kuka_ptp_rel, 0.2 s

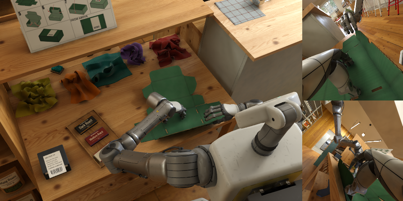R joints 16 52 -59 92 -16 43 50, 456 -121 60, 11 74 -67, 9 66 74, 69, tips 12 8 134, 25 93 135, 6 94 135, -11 94 131. L joints 33 35 -54 105 60 -59 -23, 539 50 18, 1 -1 -100, -15 99 -1, 79, tips 11 -3 134, 25 -98 135, 7 -99 135, -11 -99 131. Torso joints 802. Base. Camera -277 500 1433, 55 -21 -81, -29 -95 5

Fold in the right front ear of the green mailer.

R: PTP_REL {A1 3.16, A2 -1.07, A3 -0.83, A4 -2.05, A5 0.29, A6 0.57, A7 1.63}
R: GRIP(69.4)
L: PTP_REL {A1 -0.02, A2 0.02, A3 0.00, A4 0.06, A5 -0.04, A6 -0.01, A7 0.03}
L: GRIP(64.3)
L: SET_middle({middle_x -0.3, middle_y 1.0, middle_z -0.1})
